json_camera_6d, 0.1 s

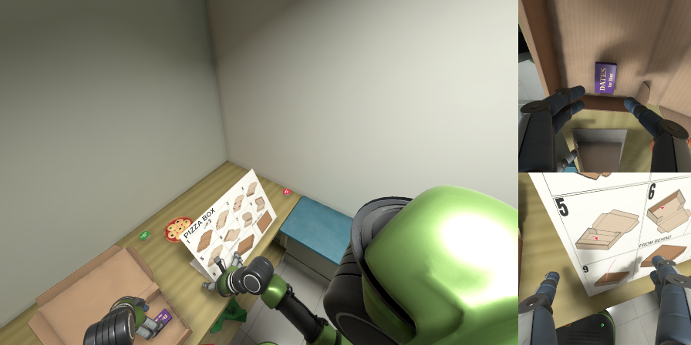R -137 363 703, -36 19 91, 75 -52 40, 126, tips 0 -75 145, 12 74 147, -12 73 147. L -347 464 606, 11 65 76, -78 -42 47, 56, tips 0 37 145, 12 -36 146, -12 -36 147. Base. Head -33 41. Camera 1699, 0 -75 -66
{"right": {"position": [-0.137, 0.363, 0.703], "rotation": [-0.554, -0.831, -0.048, 0.752, -0.524, 0.401], "gripper": 0.126, "thumb": [0.000, -0.075, 0.145], "index": [0.012, 0.074, 0.147], "middle": [-0.012, 0.073, 0.147]}, "left": {"position": [-0.347, 0.464, 0.606], "rotation": [-0.622, 0.636, -0.457, -0.776, -0.421, 0.470], "gripper": 0.056, "thumb": [0.000, 0.037, 0.145], "index": [0.012, -0.036, 0.146], "middle": [-0.012, -0.036, 0.147]}, "base": [0.000, 0.000, 0.000], "head": [-0.571, 0.723]}

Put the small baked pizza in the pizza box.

{"right": {"position": [-0.137, 0.363, 0.703], "rotation": [-0.555, -0.831, -0.048, 0.751, -0.525, 0.400], "gripper": 0.126, "thumb": [0.000, -0.075, 0.145], "index": [0.012, 0.074, 0.147], "middle": [-0.012, 0.073, 0.147]}, "left": {"position": [-0.347, 0.462, 0.605], "rotation": [-0.622, 0.635, -0.457, -0.775, -0.421, 0.471], "gripper": 0.056, "thumb": [0.000, 0.037, 0.145], "index": [0.012, -0.035, 0.146], "middle": [-0.012, -0.036, 0.147]}, "base": [0.000, 0.000, 0.000], "head": [-0.571, 0.723]}
